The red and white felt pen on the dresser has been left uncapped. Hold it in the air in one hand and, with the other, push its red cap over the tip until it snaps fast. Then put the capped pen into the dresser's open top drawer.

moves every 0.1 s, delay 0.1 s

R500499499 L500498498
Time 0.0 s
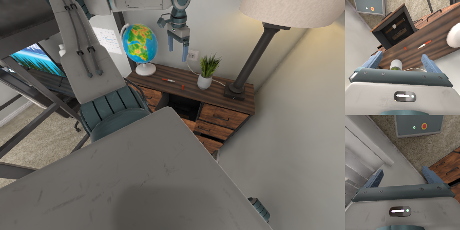C555 R586706236500600500446500584110e508647191 L508578399500600500446500584110e422520370

R500496499 L500496498
R500490499e500491501 L499489498e500492500
R500483499e500483501 L499483498e500486501
R499481499e500479500 L499479498e500483501
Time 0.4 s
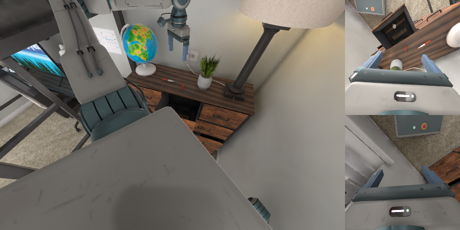C555 R586706236500600500446500584110e508647191 L508578399500600500446500584110e422520370

R499485499e500484500 L499484498
hold
hold
hold
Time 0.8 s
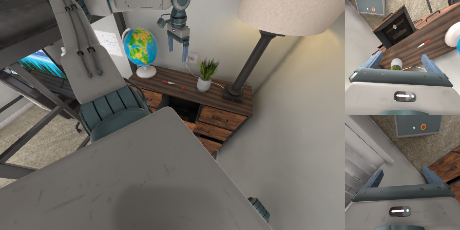C555 R586707236500600500446500584110e508647191 L508578399500600500446500584110e422521370

hold
hold
hold
R500499498 L501501499500502499460
L504506501499504497460
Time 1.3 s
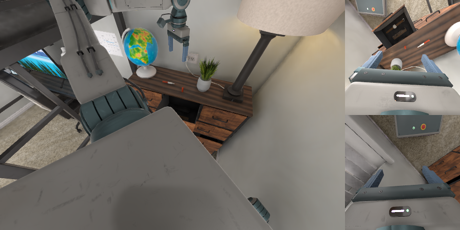C555 R586706236500600500446500584110e508647191 L508578399500600500447500585110e422521370

L508516506498509494460
L511526511498513490500
L514535515498517487500
L515541517498519486460
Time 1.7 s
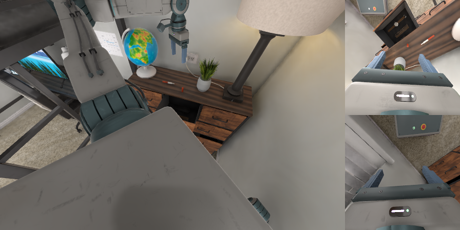C555 R586706236500600500446500584110e508647191 L511585402509600497458507590071e421531373

L515545519499519485469
L516548518500520484500e501555505
Re499502501 L516551517501520484500e500551502
L513554516503520484500e499529499
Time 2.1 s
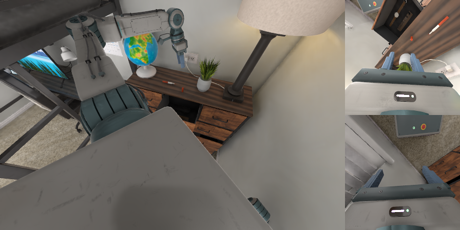C555 R586706236500600500446500584110e508647191 L517600408524597491481514597040e421548374

L510558515505519484500e497525497
L507561514506518484500
L505563512507517484500
L503563510508516485500
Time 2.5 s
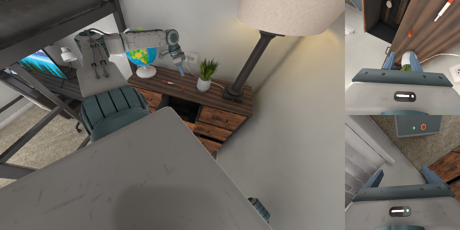C555 R586706236500600500446500584110e508647191 L519620413539591489503510599040e421561373

L501554507508513488500
L500542504507510491500
L500527501505506495500
L500515499504504497500
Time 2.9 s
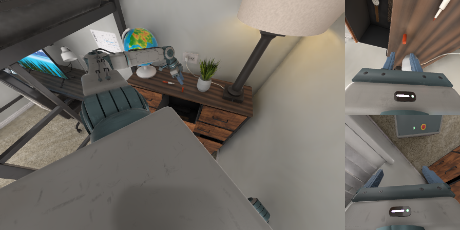C555 R586706236500600500446500584110e508647190 L520636416548587490517502599040e420574369

L499507498
hold
L499500499
hold
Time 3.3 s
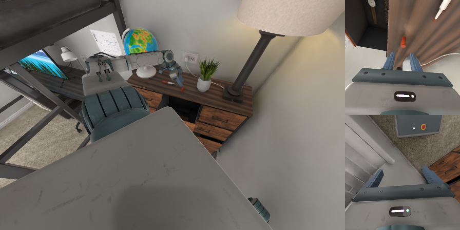C555 R586706236500600500446500584110e508647191 L520638416549587491519500598040e420576369

hold
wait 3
L499498497
L499497497
L499496497
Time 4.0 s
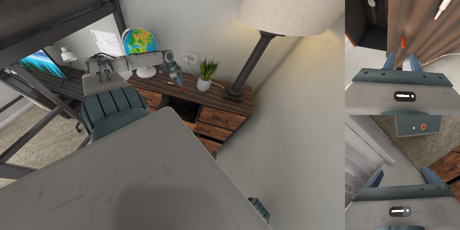C555 R586706236500600500446500584110e508647191 L520638416549587491518500598040e420576369

hold
hold
hold
L500499498
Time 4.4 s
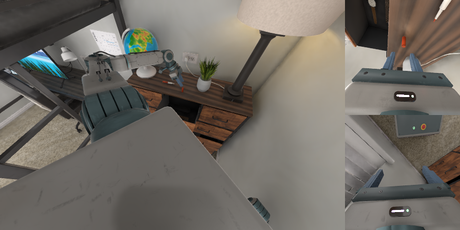C555 R586706236500600500446500584110e508647191 L520638415549587491518500598040e420575369

L500503498
L502508498500499500500
L504517499
L506523499500498500500
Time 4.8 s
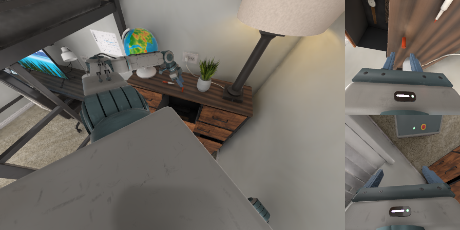C555 R586706236500600500446500584110e508647191 L520641415549587491518500598040e421579368

L506524499500498499500
L505522498500498500500
L504516498
L503512498500499500500
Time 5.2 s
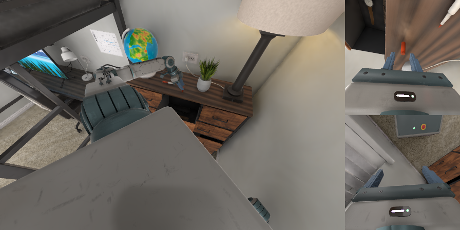C555 R586706236500600500446500584110e508647190 L522648415550586492516500599040e423590365

hold
hold
hold
L499499498500500500460
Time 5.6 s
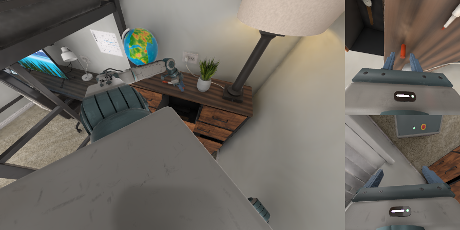C555 R586706236500600500446500584110e508647191 L523650415550586492516500599040e424593364

hold
hold
hold
hold
hold
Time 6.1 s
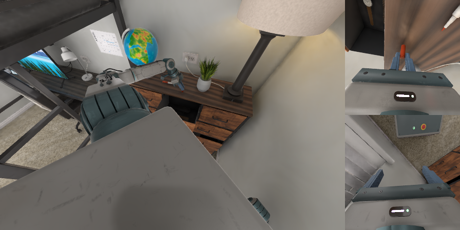C555 R586706236500600500446500584110e508647191 L523650415550586492516500599014e424592364

hold
L500498499
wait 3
R499500502502498500460 L500491498
R498500505503496501460 L500483497
R496502512507492502460 L503474491500501500500
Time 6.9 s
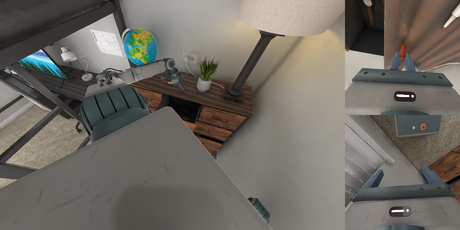C555 R586707237500600501445499583110e508647191 L523648415550586492516500599014e424591365

R494503518510489503500 L508469481499502500500
R492504523513485504500 L516472464498505499500
R491504527514483504460 L524479448497507499500
R491503528515482504463 L530488436495509498500
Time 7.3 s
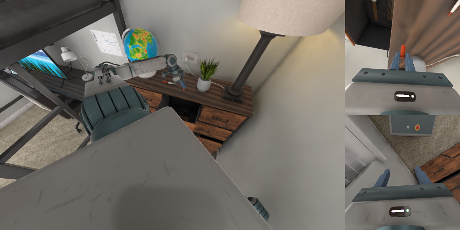C555 R584708244495599513434487574053e509647191 L527640407550586489519502598014e422585366

R491503529516482504500 L533494431495510498500
R491501530517482503500 L534498429495510498500
R491500530518482502500 L534500429495510498500
R490498530518483502500 L534502428495510498500
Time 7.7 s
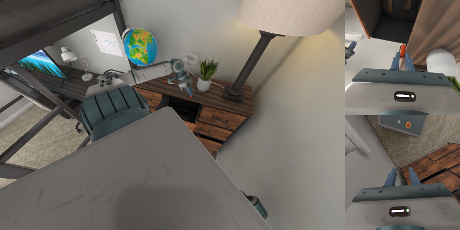C555 R581709254488595528421473556035e511648191 L537640385550584479530507595014e426598362

R490497529518484501500 L534502428495511498500
R491495528519484501500 L534502428495511499500
R492494528520484500500 L534502429495510499500
R492493528520485499500 L534505429495510499500
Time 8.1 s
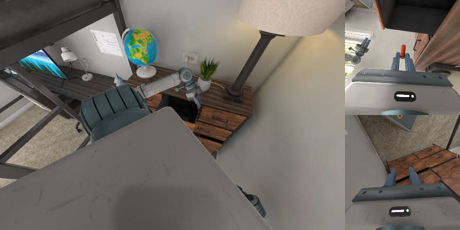C555 R578708263480588544413463534035e513648192 L548641362548582468541511591014e439619351

R493491528520486498500 L533509429495510499500
R494489527521487498500 L532515431495510498500
R494488526521487497500 L531521432495510498500
R495487525522488496500 L530528435495509499500
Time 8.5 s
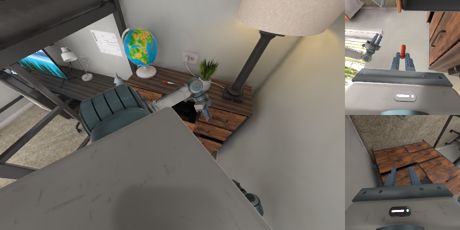C555 R576705272474577559409461511035e515648192 L558646341545579459551515585014e456638333

R496486525522489496500 L529535438496509499500
R498484525522490495500 L527541442496508499500
R499483524523491495500 L525547445497508499500
R500482523523492494500 L522551449497507499500
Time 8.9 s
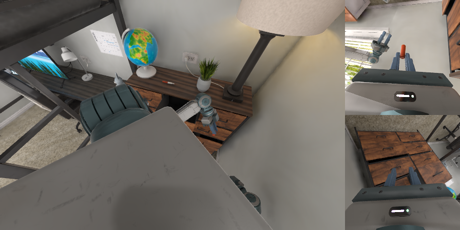C555 R575701281470562572407465491035e517649193 L567659322542576451559519579014e469648309

R501481521523494493500 L521554451497507499500
R503480520523495492500 L521555453497507499500
R504480519523496492500 L520554455497506499500
R505480518522497492500 L517546462498505499500
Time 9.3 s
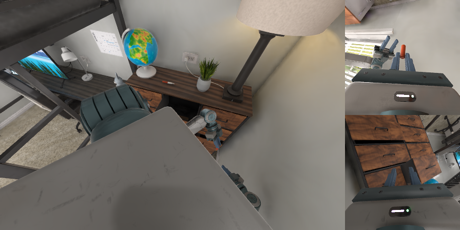C555 R576695288469545584405477478035e519649193 L574676307539574445565521573014e477651290

R506481516520498493500 L513536469498504499500
R505484512516499494500 L508524480499503500500
R503488508512500496500 L504515488
R501492504507500497500 L502507493
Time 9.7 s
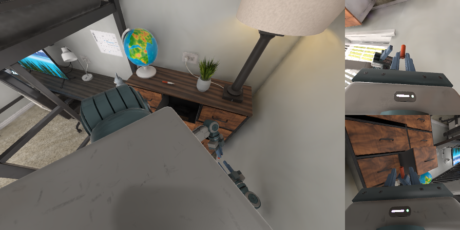C555 R577690293470530591405489472035e521650194 L577686299537573442568522570014e481651282

hold
hold
R500499500
hold
hold
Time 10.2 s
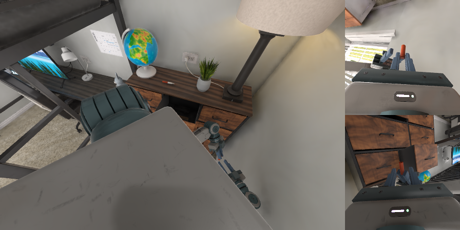C555 R578689293471528591404491472035e522650194 L578687298536573442568522570014e481651282

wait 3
R498498499 L499500500
L499500501
R498498499
hold
hold
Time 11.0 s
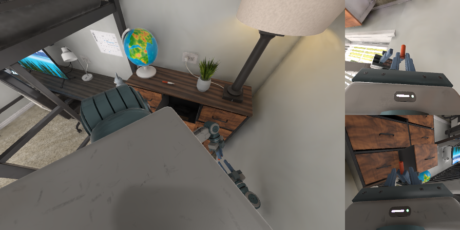C555 R578689293471528591404491472035e521650194 L578687299536573442568522570014e481651282

hold
L500497495
L502495490
L503492483501501501500
L505490478
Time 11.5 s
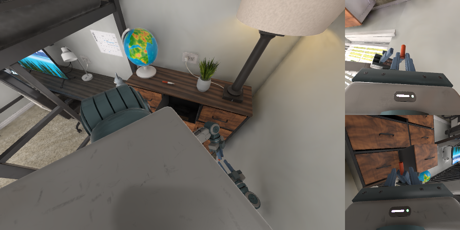C555 R578689293471528591404491472035e521650194 L578687297536573442568522570014e482651279

L505491479501501501500
L504493484
L501495490
hold
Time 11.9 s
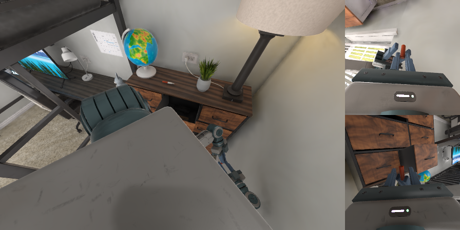C555 R577689293471528591404491472035e521650194 L579684291535574443568522570014e484650274

hold
R499499500500500500466
hold
hold
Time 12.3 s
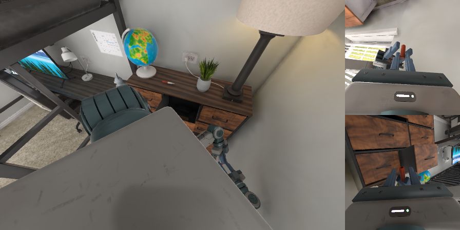C555 R578689293471528591404491472035e521650194 L579684291535574442568522570014e485650273

hold
hold
L500499500
hold
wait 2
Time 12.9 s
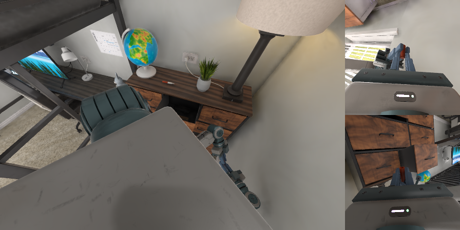C555 R578689293471528591404491472012e521650194 L579684291534574442568522570014e485650273

L500499500501500500522
hold
hold
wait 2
L499499499
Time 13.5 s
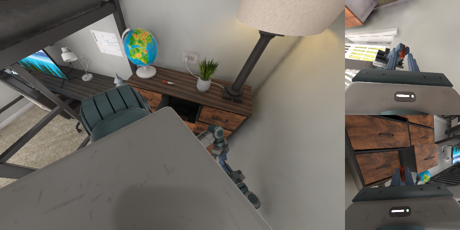C555 R577689293471528591404491472012e521650194 L580684291534574443568522570036e485650273

L499498499
L498493502
L496486506
L491475517
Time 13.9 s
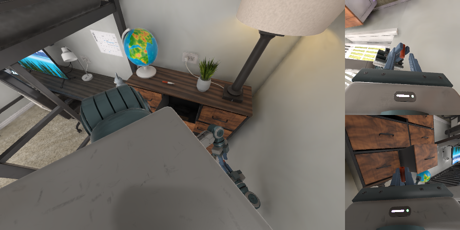C555 R577689293471528591404491472012e521650194 L579683292535574443568522570036e485650273

L485467528501499501500
L478463541503498503500
R499498500 L472465550504497505500
R498496500502499501500 L468469556506496505500
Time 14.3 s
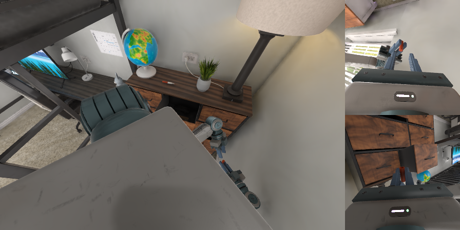C555 R577689293471528591404491472012e521650194 L574672303534577446566522572036e481651285

R496492500504499503500 L465472559506495506500
R493485500508497506500 L464475561507495506500
R490478500512496509500 L463477561507495506500
R488472500516495511500 L463478562507496506500
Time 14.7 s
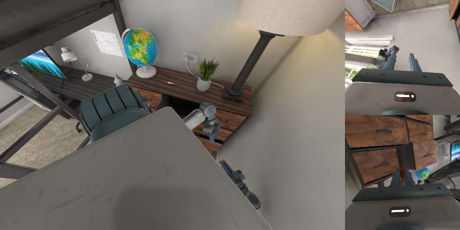C555 R576686293467520592406488469012e522650194 L563664322531583453561520577036e471649306

R488467499519495512500 L463480562507495506500
R489464496521495512500 L463481563507495507500
R492463494521495512500 L462483563507495507500
R494463491522496512500 L462484563507495507500
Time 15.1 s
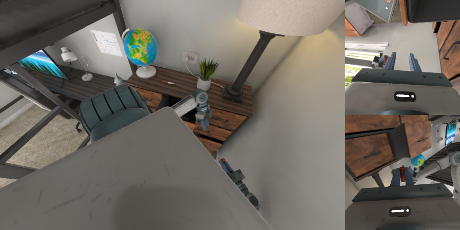C555 R572675293461496592410483461012e523650193 L551659343528588461555518581036e459641328

R497463489522497512500 L462485563507495506500
R500465486522498511500 L462486563507495506500
R502468485520498509500 L462487563507495506500
R502474487516499507500 L462488563507495507500
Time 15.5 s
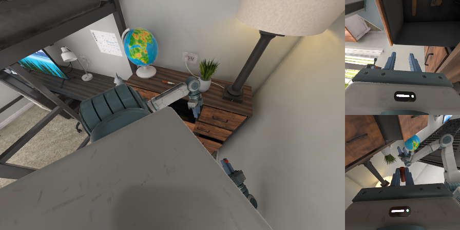C555 R572664289460470587413482454012e524650193 L540655363523592469550516585036e447627345

R502481490512499505500 L462488564507495507500
L462488564508495507500
L461488564508495507500
L461488563508495507500
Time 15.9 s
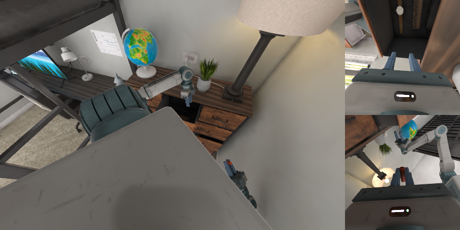C555 R573660287461460583414484452012e524650193 L528651384518596478544513589036e438613357

L461488564508495507500
L461487564507495506500
L461487564507495506500
L461487563508494506500
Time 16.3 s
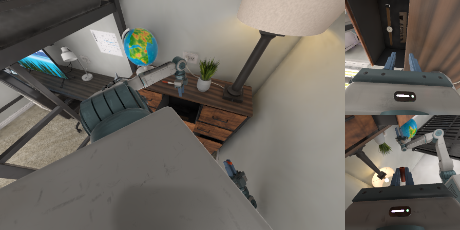C555 R573660287461459583414484452012e525650193 L516648405512598486538509592036e433601364

L461488563508494507500
L461488563508495507500
L461489562508495507500
L465492557507495506500
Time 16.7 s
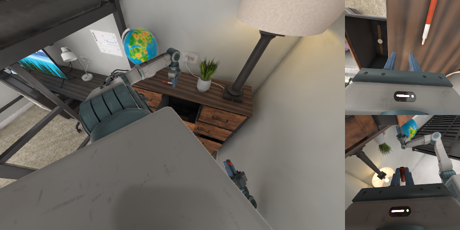C555 R573660287461459583414484452012e525650193 L504645426505600495532503595036e434595368

L470495548506496506500
L479500533
L487504518503499503500
L494505507
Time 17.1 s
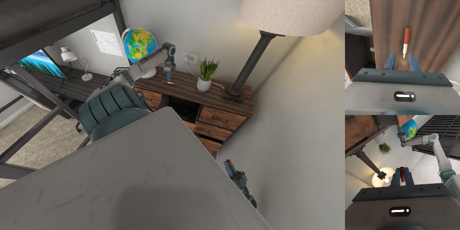C555 R573660287461459583414484452012e524650193 L496645439501600499529500596036e438595369

L498504502
hold
hold
hold
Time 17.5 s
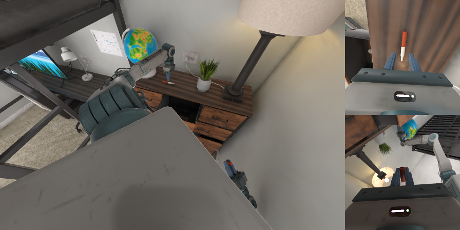C555 R573660287461459583414484452012e525650193 L496646440500600500529500596036e438596369

hold
L499498498
L499499498
L499505498
L500512499
L500521499
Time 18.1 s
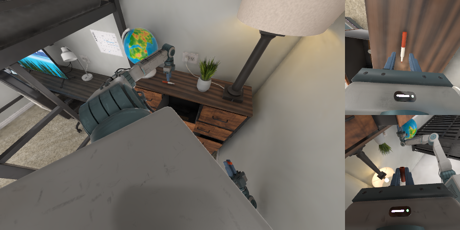C555 R573660287461459583414484452012e525650193 L496648440500600500529500596036e439597369

L500525500
L500524499500500500500
L500518499
L499510499
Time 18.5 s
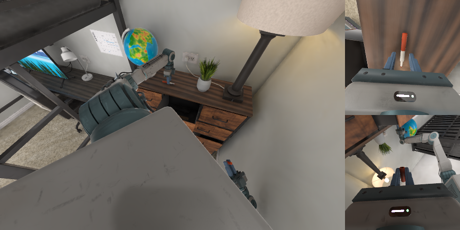C555 R573660287461459583414484452012e524650193 L495656440500600500529500596036e441601367

hold
hold
L499499498500500500464
hold
hold
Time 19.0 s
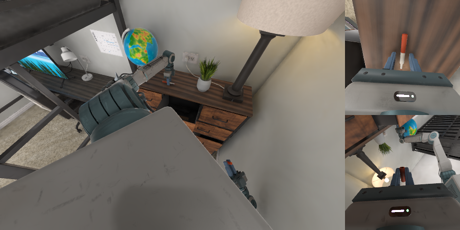C555 R573660287461459583414484452012e524650193 L495657440500600500529500596036e442601367

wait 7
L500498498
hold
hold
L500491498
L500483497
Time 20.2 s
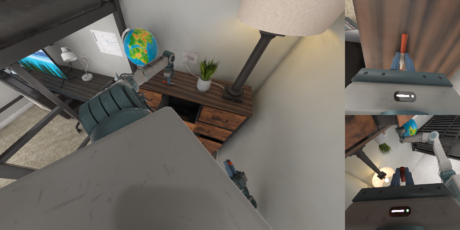C555 R573660287461459583414484452012e524650193 L495657440500600500529500596013e441601367

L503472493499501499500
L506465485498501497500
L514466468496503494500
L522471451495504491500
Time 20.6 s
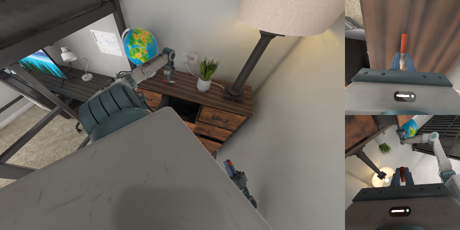C555 R573660287461459583414484452012e524650193 L497649438502600499529500596015e437596368

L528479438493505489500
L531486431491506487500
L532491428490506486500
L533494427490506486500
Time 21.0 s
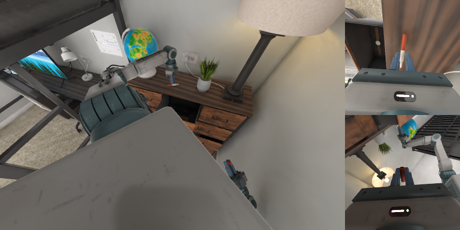C555 R573660287461459583414484452012e525650193 L505643420513599492535503594000e426587368

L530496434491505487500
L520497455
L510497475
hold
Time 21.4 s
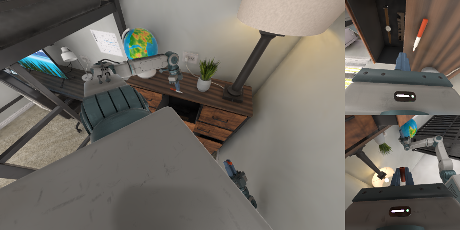C555 R573660287461459583414484452012e525650193 L514642402524596483540506591000e421582367

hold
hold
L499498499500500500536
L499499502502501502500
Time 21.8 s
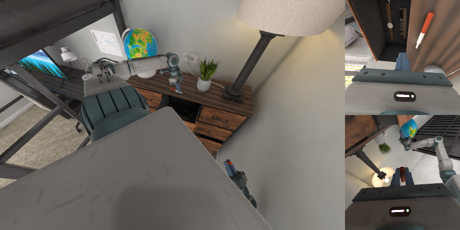C555 R573660287461459583414484452012e525650193 L514642400525595482540507591000e421581367

L498501507504501504500
L496504515507503508500
L495507523509504512500
L494508529511505515500
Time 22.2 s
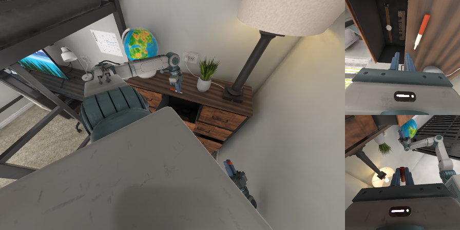C555 R573660287461459583414484452012e525650193 L513643404519597486542505591036e425589366

L494508530512505516500
L495506525510504514500
L496504517508503510500
L497501510
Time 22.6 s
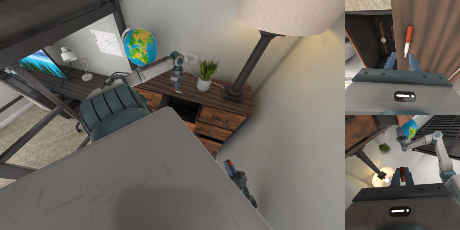C555 R573660287461459583414483452012e524650193 L512646413504600497546501589036e435601364

L498499504503501503500
hold
hold
hold
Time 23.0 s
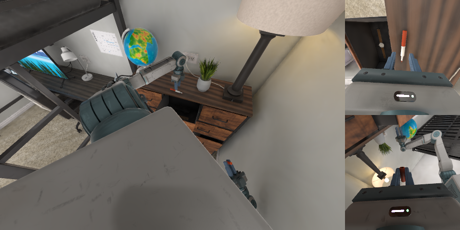C555 R573660287461459583414484452012e525650193 L511647415500600500547500588036e437603364

hold
L499505499
L499513499
L498521500
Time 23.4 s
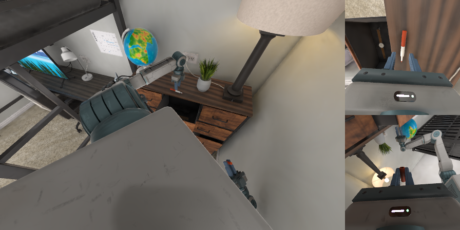C555 R573660287461459583414484452012e524650193 L511648415500600500547500588036e437604364

L498525500
L498523500
L499518500
L499511499
